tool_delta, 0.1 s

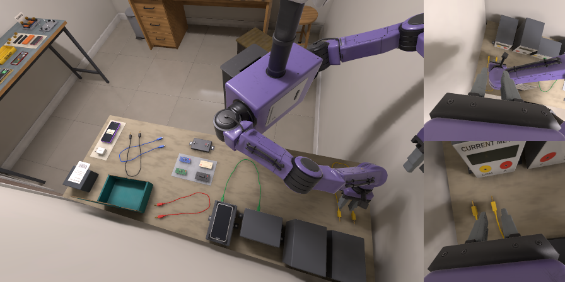R 491 939 122, -10 91 -41, -97 0 23, 32. L 539 594 181, -9 91 -41, -98 0 21, 32. Base. Camera 1851, -9 89 45, 99 10 0

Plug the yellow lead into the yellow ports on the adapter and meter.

R498499512502500496500 L500500500 B500500500
